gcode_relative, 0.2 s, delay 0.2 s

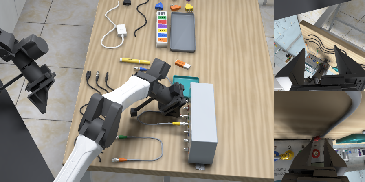R 650 -68 17, 70 -26 -67, 45 88 13, 27. L 230 112 96, 31 -61 -73, 31 79 -53, 75. Camera -42 -908 1210, 37 60 -71, 86 -51 2

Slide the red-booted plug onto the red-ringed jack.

T1 G91 G1 X0.0 Y-0.1 Z0.0
